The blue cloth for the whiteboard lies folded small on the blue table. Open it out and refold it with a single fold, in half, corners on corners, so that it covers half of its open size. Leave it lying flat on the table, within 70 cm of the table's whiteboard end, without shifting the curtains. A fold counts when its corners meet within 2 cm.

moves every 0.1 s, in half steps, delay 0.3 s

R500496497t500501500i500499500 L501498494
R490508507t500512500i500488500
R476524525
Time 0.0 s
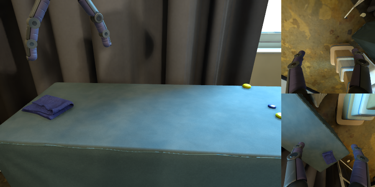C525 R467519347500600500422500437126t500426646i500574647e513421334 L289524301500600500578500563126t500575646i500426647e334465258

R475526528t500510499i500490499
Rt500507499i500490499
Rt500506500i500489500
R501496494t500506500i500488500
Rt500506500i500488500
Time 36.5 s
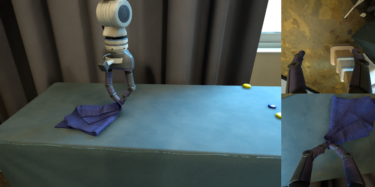C525 R485567383500600499408500538000t500493647i500509648e516470348 L289524301500600500578500563126t500575646i500426647e334465258

hold
R500498497
hold
hold
Rt500535476i500451461
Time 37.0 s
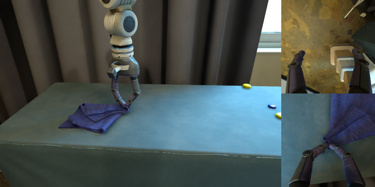C525 R487573387500600500407500536000t500493647i500509648e513473349 L289524301500600500578500563126t500575646i500426647e334465258

Rt500524484i500463474
Rt500500495i500492492
Rt500483499i500514498
Rt500480500i500519499
Rt500481501i500520501
Rt500493500i500510501
Ri500503501
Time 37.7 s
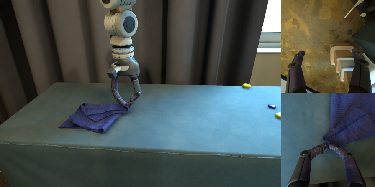C525 R487573387500600500407500536004t500489645i500509645e513473349 L289524301500600500578500563126t500575646i500426647e334465258

R498492497t500502500
R498472497
R495454494500498500500
R477462472500482500500
R457482450500466500500
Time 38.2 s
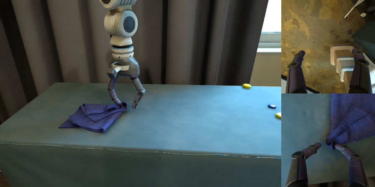C525 R487573387500600500407500536037t500472646i500527647e513473349 L289524301500600500578500563126t500575646i500426647e334465258

R445490441500460500500
R445492441500460500500
R443492438498456501500
R448492441498460501500
R468492462500474500500
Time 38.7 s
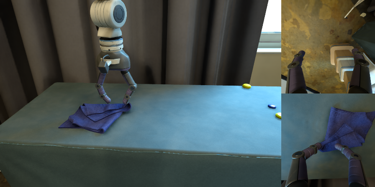C525 R480566379500600500401500517037t500473646i500527647e515470348 L289524301500600500578500563126t500575646i500426647e334465258

hold
hold
R499498498
R499502496
R500518493
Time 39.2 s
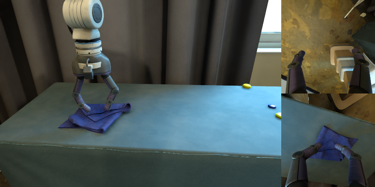C525 R469565368500600501401500490037t500473646i500527647e513471349 L289524301500600500578500563126t500575646i500426647e334465258

R501536492
R501540492
R501530494
R500516497
hold
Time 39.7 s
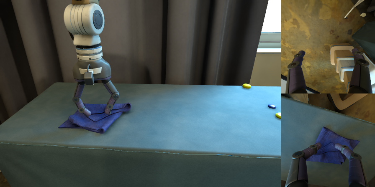C525 R469570368500600500401500490037t500473646i500527647e512472350 L289524301500600500578500563126t500575646i500426647e334465258

hold
hold
R498496514t500494500i500505500e481494508
R497496530e475496510
R496496535
